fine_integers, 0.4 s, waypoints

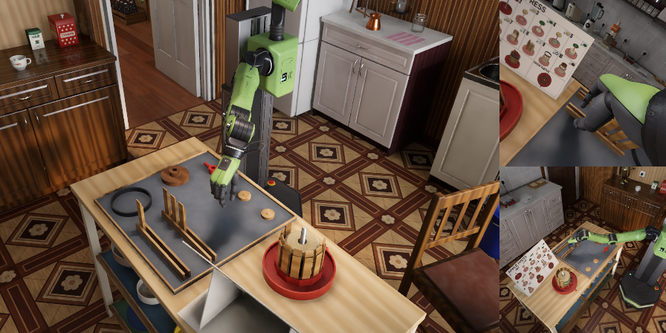R 542 -697 192, 12 -2 -99, 20 -98 4, 15, tips 15 26 125, 15 67 126, 7 44 74, -10 40 66. Base. Camera 1331 -1377 1093, -58 56 -59, 68 73 3
54200,-69682,19157,30938,3087,1776,1470,1489,2574,12478,1527,6736,12594,663,4353,7404,-972,3985,6585,0,0,0

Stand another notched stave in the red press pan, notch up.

54236,-69551,19171,30920,3099,1799,1444,1503,2569,12476,1517,6759,12593,659,4305,7377,-974,3998,6541,-53,0,-1538
